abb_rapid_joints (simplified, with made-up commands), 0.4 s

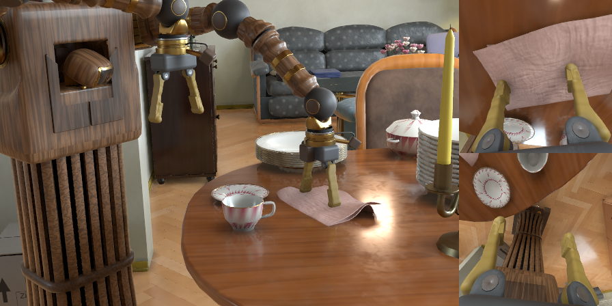R joints 114 7 73 92 113 76 -102, 430 27 234, 0 0 -100, 0 -100 0, 100. L joints 100 5 -3 53 3 -46 62, 594 299 16, -1 0 -100, 94 -34 -1, 100. Torso joints 399. Camera 1317 -727 450, -68 69 -26, 72 69 -4
T_ROB_R: MoveAbsJ [113.6,7.4,72.7,91.5,112.9,76.3,-102.2], v10, fine, tool0;
T_ROB_R: g_MoveTo 100.0;
T_ROB_L: MoveAbsJ [100.4,4.9,-3.2,53.3,2.9,-46.4,62.5], v10, fine, tool0;
T_ROB_L: g_MoveTo 100.0;
Set_torso [399.2];

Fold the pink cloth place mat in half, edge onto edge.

T_ROB_R: MoveAbsJ [113.6,7.4,72.6,91.4,112.9,76.4,-102.3], v10, fine, tool0;
T_ROB_L: MoveAbsJ [99.4,4.3,-2.3,51.9,1.9,-47.0,59.4], v20, fine, tool0;
